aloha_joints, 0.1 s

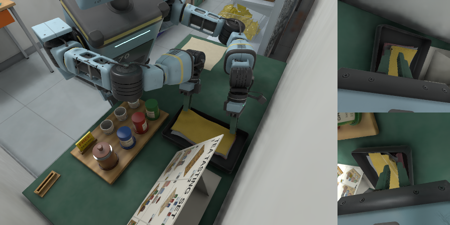R joints 123 -9 -104 88 81 -101 79, 443 50 56, 26 -39 -88, -25 86 -45, 18. L joints 105 32 -79 85 73 -62 -108, 650 106 57, 36 -36 -86, 25 -85 46, 18. Torso joints 372. Base. Camera 833 -353 729, -49 38 -78, 65 76 -4
[1.832, 0.554, -1.379, 1.477, 1.282, -1.078, -1.885, 0.17, 2.144, -0.166, -1.813, 1.537, 1.419, -1.761, 1.375, 0.17, 0.372, 0.000, 0.000, 0.000]

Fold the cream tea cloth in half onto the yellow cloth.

[1.841, 0.571, -1.372, 1.502, 1.289, -1.092, -1.879, 0.17, 2.154, -0.176, -1.797, 1.533, 1.431, -1.775, 1.377, 0.17, 0.372, 0.000, 0.000, 0.000]
